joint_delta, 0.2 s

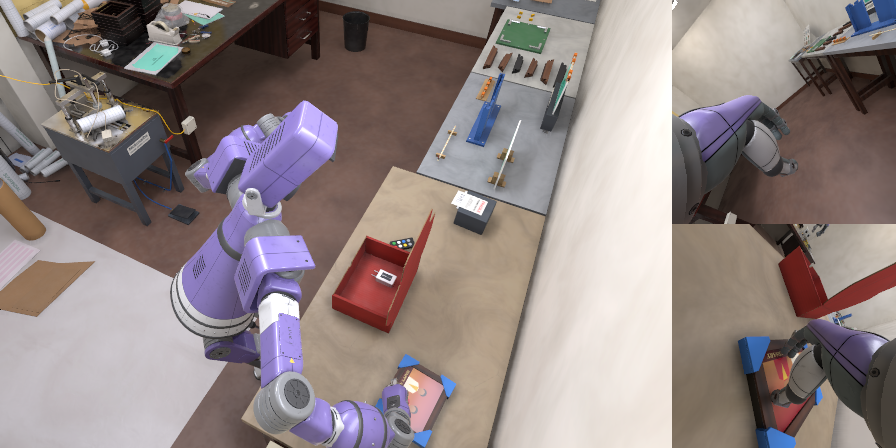R joints 92 112 -106 95 155 -52 -141, 269 -503 28, 39 -4 -92, 24 97 6, 62, tips 10 10 124, 22 87 125, 6 88 125, -10 41 64. L joints -10 44 53 130 27 -73 35, 345 555 143, 21 27 -94, -73 -60 -34, 42, tips 15 -18 124, 24 -75 125, 6 -75 125, -10 -40 66. Torso joints 439. Base. Camera -41 -789 1269, 24 59 -77, 93 -38 1

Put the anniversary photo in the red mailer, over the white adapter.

R551562444581443524522505t505496501i502502500m500500500r500500500 L500500499501499499501501t500500500i500500500r500500500 B500500500
